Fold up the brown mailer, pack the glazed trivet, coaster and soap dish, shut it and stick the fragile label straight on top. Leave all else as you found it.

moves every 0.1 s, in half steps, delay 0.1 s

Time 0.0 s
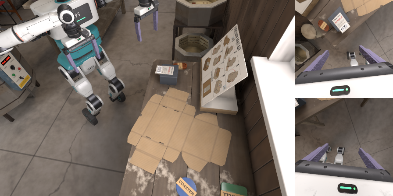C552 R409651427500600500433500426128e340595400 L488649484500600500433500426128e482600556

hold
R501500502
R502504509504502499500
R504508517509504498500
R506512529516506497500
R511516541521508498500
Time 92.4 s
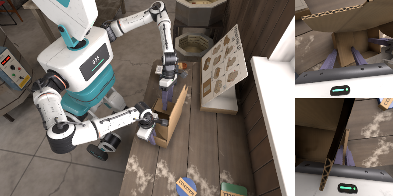C552 R492716345513599493457500410009e421628312 L512703391496592461456463418061e504616486

L501526502532494486487
L506536508529496488500
L508546506524498491495e488502437
L514542517513498494497
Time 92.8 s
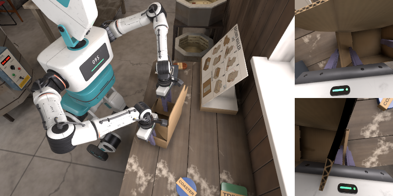C552 R492716344514599493457500410009e421628312 L513707392509598485458490410043e501611469

L515530521506498498500
L511516519
hold
hold
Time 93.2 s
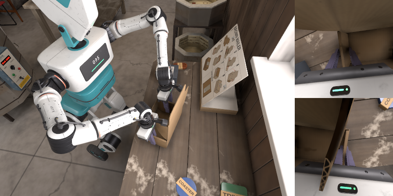C552 R492716345513599494457500410009e421628312 L515714395513599495459500409041e501613466

L500502503500500500460
hold
hold
hold
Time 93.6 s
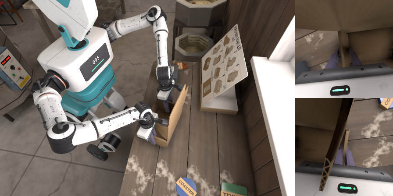C552 R492716345513599494457500410009e421628312 L515714396513599494459500409040e501613466

hold
hold
hold
hold
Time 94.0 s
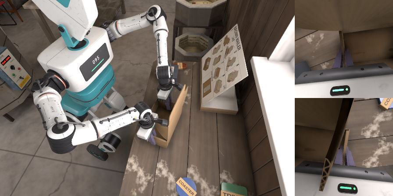C552 R492716345514599494457500410009e421628312 L515713396513599494459500409009e501612467

L499512498501500502497
L500520497e507520499
L500528497e511530501
L499534498e510530499
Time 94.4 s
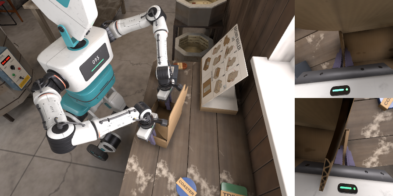C552 R492716345514599494457500410009e421628312 L515713396513599494458500409008e501613467

L499542498
L499548498500498503505
hold
L497538500
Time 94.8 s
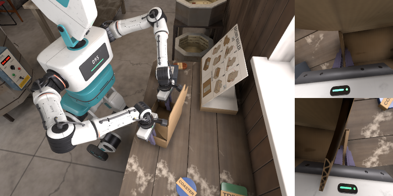C552 R492716345514599494457500410009e421628312 L516715396514599494458500409010e502616467

hold
hold
hold
L497528500
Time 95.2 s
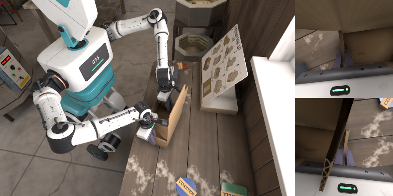C552 R492716345514599494457500410009e421628312 L516716396514599494458500409009e503617467

L497526500500500503490
L499514498
R500500500501500502521 L500504500500498503521
R500500500 L500502500
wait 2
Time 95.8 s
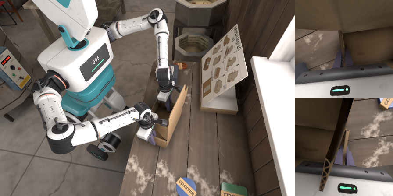C552 R492716345513599494457500410009e421628312 L516716396513599494458500409009e503617467

hold
hold
R500494500 L499492498501500502500
R494454502 L499456498502502506500
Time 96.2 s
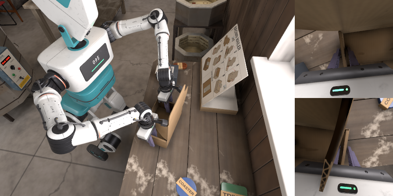C552 R492716345513599494457500410030e421628312 L516717396513599494459500409030e503617467

R486410502e479452497 L499418498505502512500
R477392498 L497400500506502513500
R470400486 L497402505505502512500e488466507
R449434452 L504414523495502507500e492464543
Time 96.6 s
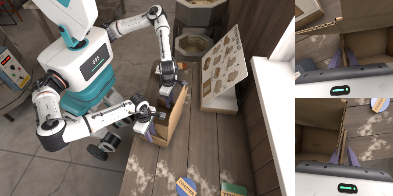C552 R489700345513599494457500410030e417620311 L515702396506600497458500409030e502613469

R426470416 L509426545484504500503
R424490394 L514446567475504492500
R446496389500498500524 L518462577470504489500
R510496400494494490500e456516485 L519468581468504487500
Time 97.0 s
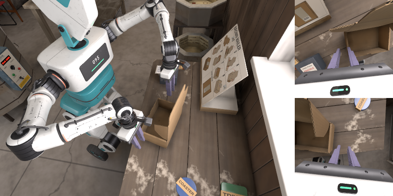C552 R476690329514599495457501410030e398620302 L517685405506599487455490411033e500606487

R578496416490490479540e506506500 L519468581467506486500
R620496438489488475530e546502511 L519468581467506486500
R636498456489490475527e569508517 L518470577470504489500
R641498465489490475500e577508524 L512482548481502493500
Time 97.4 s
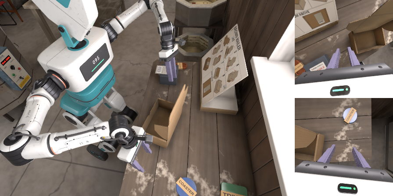C552 R487689310526596492463502407072e396622301 L521678422515591462450474418033e492614521

R642498467489490475519 L503496516
R643498465489490475500
R642496467491490474518
R636496472492490475500e582530548
